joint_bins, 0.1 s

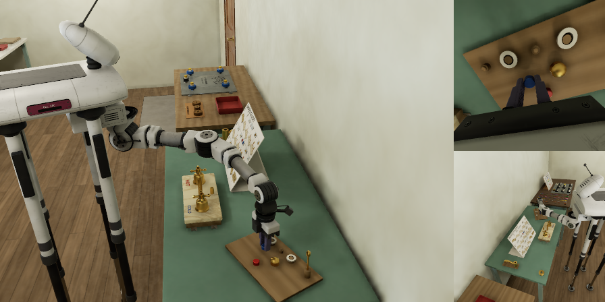R joints 37 91 99 51 83 84 93, 555 -602 48, 0 0 -100, -2 -100 0, 22. Torso joints 673. Base. Camera -46 -1555 1027, 39 79 -47, 89 -45 -3

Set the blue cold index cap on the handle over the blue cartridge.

115 133 126 152 127 129 121 25 128 128 128 128
